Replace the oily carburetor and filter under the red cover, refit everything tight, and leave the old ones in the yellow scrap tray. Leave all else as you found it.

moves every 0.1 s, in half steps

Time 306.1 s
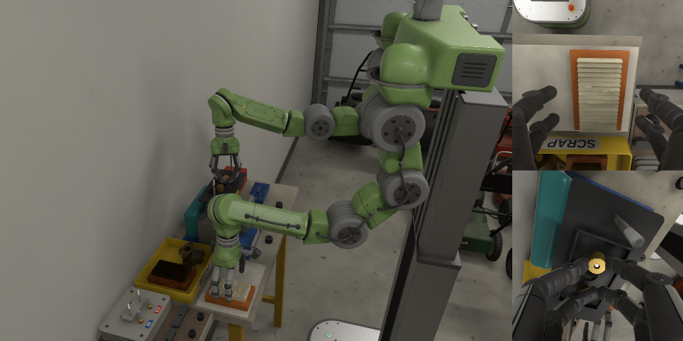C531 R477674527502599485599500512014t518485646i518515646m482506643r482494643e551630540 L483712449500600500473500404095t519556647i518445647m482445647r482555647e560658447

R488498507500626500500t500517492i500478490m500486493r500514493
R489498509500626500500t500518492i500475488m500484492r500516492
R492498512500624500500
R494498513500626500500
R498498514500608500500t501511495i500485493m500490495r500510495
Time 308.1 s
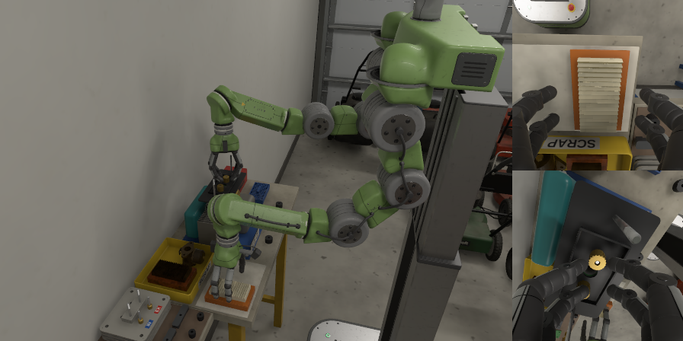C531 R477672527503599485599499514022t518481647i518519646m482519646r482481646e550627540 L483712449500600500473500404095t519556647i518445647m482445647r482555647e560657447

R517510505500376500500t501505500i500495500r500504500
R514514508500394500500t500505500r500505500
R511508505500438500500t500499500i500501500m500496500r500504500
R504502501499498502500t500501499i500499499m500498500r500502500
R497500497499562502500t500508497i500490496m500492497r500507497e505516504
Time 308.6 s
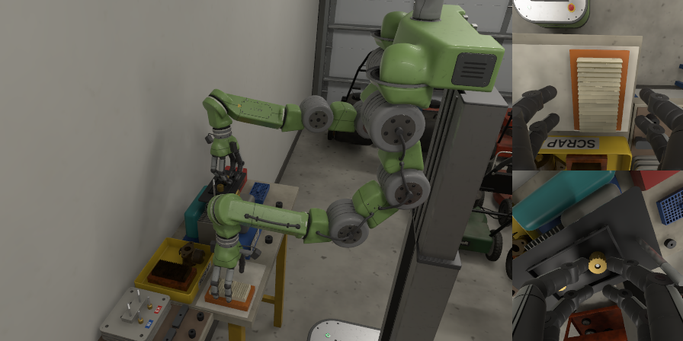C531 R479674528511599489572500569017t518484647i518517646m482513646r482487646e549621539 L483712449500600500473500404095t519556647i518445647m482445647r482555647e560657447

R491500495500606500500t500515494i500480492m500484492r500516492
R488498497500624500500t500519491i500473487m500478488r500523488
R488498499500626500500i500474488m500483491r500517491
R487498502500626500500
R488498505500624500500
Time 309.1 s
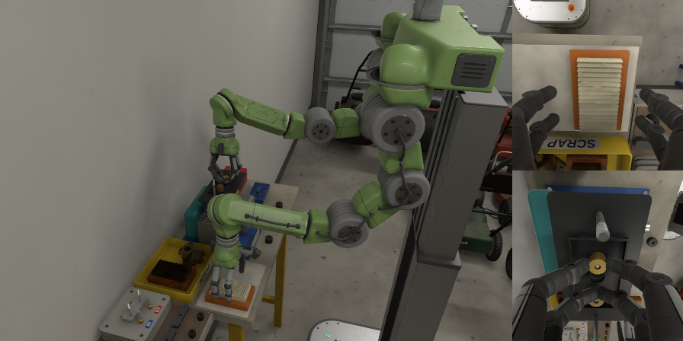C531 R475674527497599485598500479013t518486646i518515646m482505642r482495642e552632540 L483712449500600500473500404095t519556647i518445647m482445647r482555647e560657447

R489498509500624500500t500518492
R490498512500626500500
R494498513502626501500
R497498512502608501500t500511496i500484494m500491496r500509496
R500498508500560500500t500502499i500497499m500498499r500502499
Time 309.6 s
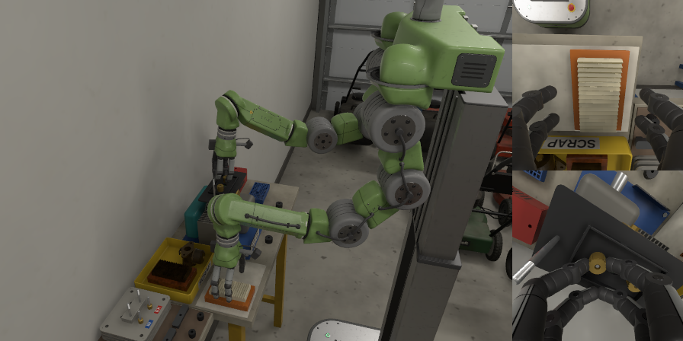C531 R472674530485599497523500403013t518485646i518515646m482506643r482494643e553639538 L483712449500600500473500404095t519556647i518445647m482445647r482555647e560657447

R501498502500520500500t500499500i500501500m500501500r500499500
R502498501500504500500i500501500m500501500r500499500
R502496501t500499500i500501500m500501500r500499500
Rt500498500i500502500m500502500r500498500
R504498501t500496500i500504500m500503500r500497500
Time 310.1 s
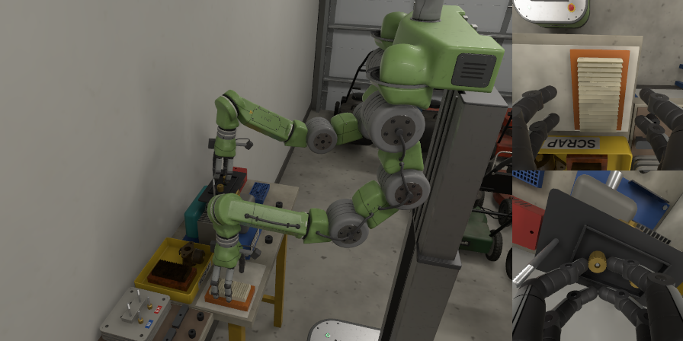C531 R472674530485599497519500402019t518482647i518518647m482508643r482492643e553639538 L483712449500600500473500404095t519556647i518445647m482445647r482555647e560657448

Rt500497499m500503500r500497500
Ri500502499m500506501r500493501
Rt501499500i500501500m500508502r500492502 L502504501
Rm500508503r500492503 L504516499502500501500
Rm500506502r500494502 L505528497
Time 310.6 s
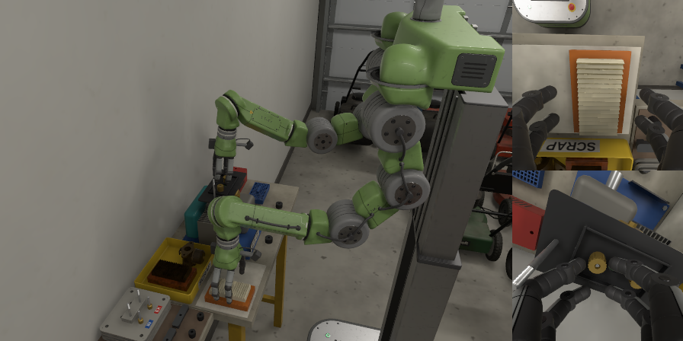C531 R472674530485599497519500402025t519479646i518521646m482517645r482482646e553639538 L483714449500600500473500404095t519556647i518445647m482445647r482555647e560658447

L505534497
Rm500502501 L502534499
Rm500502501 L502532501
L502526501t500494500i500504500m500504500r500496500
Lr500495500
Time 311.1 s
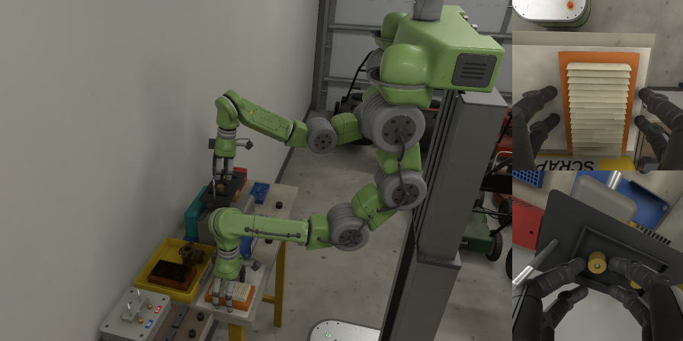C531 R472674530485599497519500402026t519479647i518521646m482520647r482480646e553639538 L483722448500600500473500404093t519555647i518445647m482445647r482555647e561660447

Rr500499501 L504504501i500504500m500505500
L504498501500498500500t500498499i500504500m500505500r500495500
Li500504500m500505500r500495500
L502498501t500499500i500504500m500505500r500495500
Lt500498500i500505500m500505500r500495500
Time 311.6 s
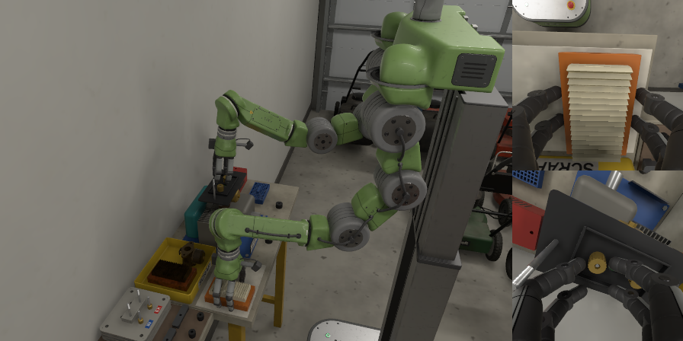C531 R472674530485599497519500402026t519479647i518521646m482520647r482479647e553639538 L483722448500600500473500404082t519549646i518452647m482453647r482547647e561660447

Lt500497500i500505500m500505500r500495500
Lt500496500i500505500m500500499r500500499
Lt500496500i500500499m500499500r500501500
Lt499500500i500502500m500502500r500498500
Lt500493500i500513499m500514500r500486500
Lt500486499i500524497m500524497r500476497
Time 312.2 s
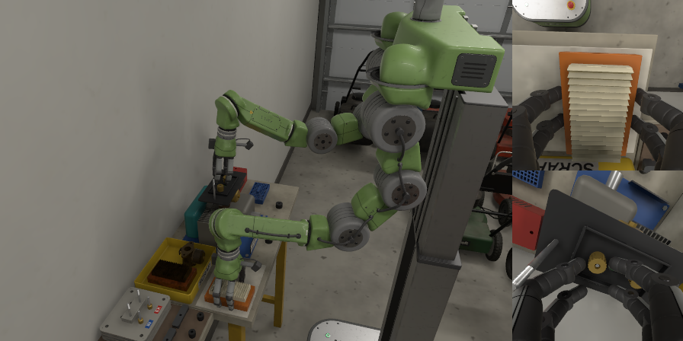C531 R472674530485599497519500402026t519479647i518521646m482520647r482479647e553639538 L483722448500600500473500404074t518546647i518456647m482456647r482545647e561660447

Lt500481498i500528496m500528496r500472496
hold
R502490501 L501490502500502500500m500526496
R502472501 L500472508500504500500
R502452501 L495450517499510502500
R504438501 L489426532499520502500
